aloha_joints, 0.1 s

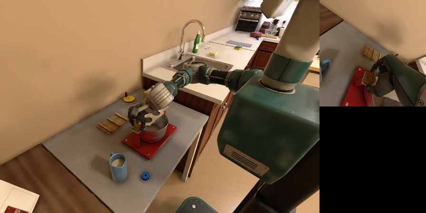R joints 78 12 -89 117 42 -101 99, 440 114 153, 1 1 -100, 100 0 1, 22, tips 13 20 124, 18 70 125, 6 44 66, -10 41 59, -22 41 53. Torso joints 677. Base. Camera 49 450 627, 51 -63 -58, -75 -66 7
[1.369, 0.211, -1.555, 2.037, 0.729, -1.765, 1.736, 0.23, 0.013, 0.020, 0.124, 0.018, 0.070, 0.125, 0.006, 0.044, 0.066, -0.010, 0.041, 0.059, -0.022, 0.041, 0.053, 0.677, 0.000, 0.000, 0.000]

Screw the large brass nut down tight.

[1.369, 0.211, -1.555, 2.038, 0.730, -1.765, 1.736, 0.16, -0.002, 0.026, 0.124, 0.033, 0.064, 0.125, 0.006, 0.044, 0.067, -0.010, 0.041, 0.061, -0.021, 0.041, 0.055, 0.677, 0.000, 0.000, 0.001]
